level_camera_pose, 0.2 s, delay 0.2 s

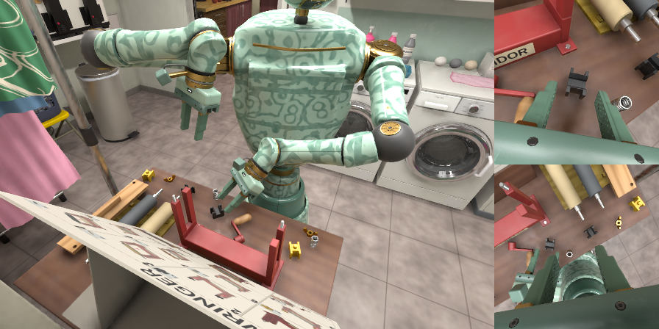R -137 346 552, -25 96 -9, -72 -11 69, 46. L -59 574 513, -66 70 -29, -40 0 92, 49. Base. Camera 619, 1 64 77, 100 -1 0
R466587388475596491428489569046 L485643378434570471460500592049 B500500500

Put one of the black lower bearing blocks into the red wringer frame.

L480649376
